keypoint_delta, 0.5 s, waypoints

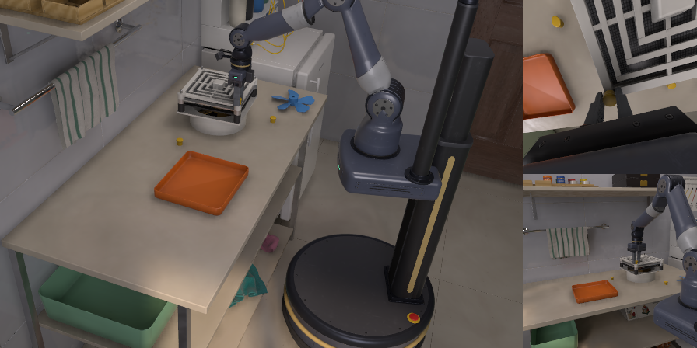R -13 930 1708, -1 100 -6, 27 6 96, 22. Base. Camera 1087, 4 58 81, 100 -7 0

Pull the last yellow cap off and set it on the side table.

R497496493510502531498497488 B500500500
